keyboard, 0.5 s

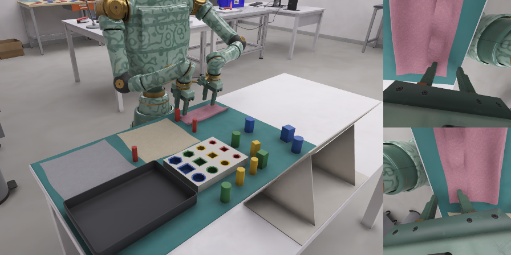R -44 587 1208, -10 99 11, 66 15 -74, 47. L 91 589 1323, -10 99 11, -66 -15 74, 47. Base. Camera 1367, 1 49 87, 100 -1 0

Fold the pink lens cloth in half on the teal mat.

R> d6 f4 s7 k2 l2 z3 L> d4 f5 s4 k3 l2 z3
